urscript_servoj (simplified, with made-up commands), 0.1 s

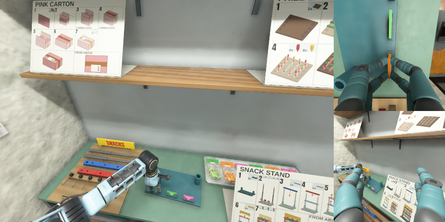R joints 54 137 -88 127 28 59 142, 331 -380 473, 74 67 -5, 67 -74 0, 112, tips 19 -66 131, 19 66 131, -19 66 131, -19 -66 131. L joints 22 26 -32 80 36 -83 29, 487 221 61, 6 -7 -100, -99 -11 -5, 0, tips 19 7 131, 19 -9 131, -19 -8 131, -19 8 130. Torso joints 873. Base. Head 20 32. Camera 136 29 775, 80 29 -53, 34 -94 0
right: servoj([0.9376, 2.3998, -1.5312, 2.2160, 0.4820, 1.0357, 2.4759])
right: rq_move(0)
right: set_thumb([0.019, -0.066, 0.131])
right: set_index([0.019, 0.066, 0.131])
right: set_middle([-0.019, 0.066, 0.131])
right: set_ring([-0.019, -0.066, 0.131])
left: servoj([0.3915, 0.4558, -0.5623, 1.3914, 0.6267, -1.4421, 0.5114])
left: rq_move(255)
left: set_thumb([0.019, 0.007, 0.131])
left: set_index([0.019, -0.009, 0.131])
left: set_middle([-0.019, -0.008, 0.131])
left: set_ring([-0.019, 0.008, 0.130])
set_torso([0.873])
set_base([0.000, 0.000, 0.0000])
set_head([0.3476, 0.5583])

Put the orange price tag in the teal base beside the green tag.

right: servoj([0.9375, 2.3993, -1.5304, 2.2163, 0.4822, 1.0345, 2.4762])
left: servoj([0.3869, 0.4562, -0.5675, 1.3909, 0.6198, -1.4298, 0.5064])
left: set_thumb([0.019, -0.007, 0.124])
left: set_index([0.018, 0.015, 0.117])
left: set_middle([-0.020, 0.015, 0.118])
left: set_ring([-0.019, -0.013, 0.118])
set_base([0.000, 0.000, -0.0004])
set_head([0.3459, 0.5586])
